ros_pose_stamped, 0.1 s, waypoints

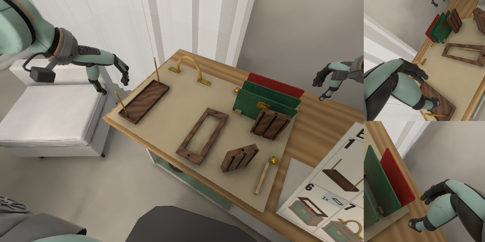R 583 -252 180, 0 1 -100, 100 8 0, 43, tips 13 11 105, 18 67 106, 4 67 105. L 388 283 256, -1 1 -100, -81 58 1, 43, tips 13 -12 105, 18 -67 106, 3 -67 105. Base. Head 16 47. Camera 145 23 535, 54 19 -82, 28 -96 -4
right_pose: {position: {x: 0.5830, y: -0.2515, z: 0.1804}, orientation: {x: -0.678, y: -0.735, z: -0.003, w: 0.001}}
right_gripper: {position: 0.0432}
right_thumb: {thumb_x: 0.0129, thumb_y: 0.0113, thumb_z: 0.1046}
right_index: {index_x: 0.0176, index_y: 0.0670, index_z: 0.1056}
right_middle: {middle_x: 0.0035, middle_y: 0.0673, middle_z: 0.1053}
left_pose: {position: {x: 0.3880, y: 0.2829, z: 0.2563}, orientation: {x: 0.458, y: -0.889, z: -0.006, w: 0.001}}
left_gripper: {position: 0.0427}
left_thumb: {thumb_x: 0.0128, thumb_y: -0.0116, thumb_z: 0.1047}
left_index: {index_x: 0.0177, index_y: -0.0668, index_z: 0.1057}
left_middle: {middle_x: 0.0035, middle_y: -0.0669, middle_z: 0.1054}
base: {forward: 0.0000, left: 0.0000, turn_left: 0.000}
head: {pan: 0.287, tilt: 0.819}

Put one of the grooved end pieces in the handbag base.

right_pose: {position: {x: 0.5833, y: -0.2516, z: 0.1808}, orientation: {x: -0.677, y: -0.736, z: 0.001, w: 0.000}}
right_gripper: {position: 0.0431}
right_thumb: {thumb_x: 0.0129, thumb_y: 0.0113, thumb_z: 0.1037}
right_index: {index_x: 0.0176, index_y: 0.0660, index_z: 0.1056}
right_middle: {middle_x: 0.0035, middle_y: 0.0663, middle_z: 0.1053}
left_pose: {position: {x: 0.3847, y: 0.2415, z: 0.2440}, orientation: {x: 0.351, y: -0.936, z: -0.002, w: 0.001}}
left_gripper: {position: 0.0410}
left_thumb: {thumb_x: 0.0128, thumb_y: -0.0136, thumb_z: 0.1047}
left_index: {index_x: 0.0177, index_y: -0.0649, index_z: 0.1057}
left_middle: {middle_x: 0.0035, middle_y: -0.0649, middle_z: 0.1054}
base: {forward: 0.0000, left: -0.0002, turn_left: 0.000}
